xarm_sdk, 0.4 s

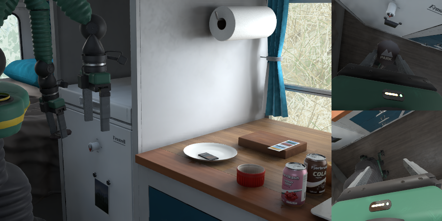R 325 -311 986, 0 0 -100, 0 -100 0, 110. L 361 178 821, 15 4 -99, 25 -97 0, 65. Base. Camera -115 -1411 1307, 50 83 -24, 85 -52 0
right.set_servo_cartesian([325.2, -311.1, 985.5, -179.9, 0.1, 0.0])
right.set_gripper_position(850)
left.set_servo_cartesian([361.2, 177.8, 820.5, -179.9, -9.2, 14.4])
left.set_gripper_position(503)
base.move(0.0, 0.0, 0.0)

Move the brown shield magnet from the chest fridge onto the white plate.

right.set_servo_cartesian([324.9, -308.9, 986.3, -179.9, 0.1, 0.0])
left.set_servo_cartesian([360.8, 179.7, 820.4, -180.0, -9.2, 14.4])
left.set_gripper_position(427)
base.move(5.4, -5.6, -0.6)
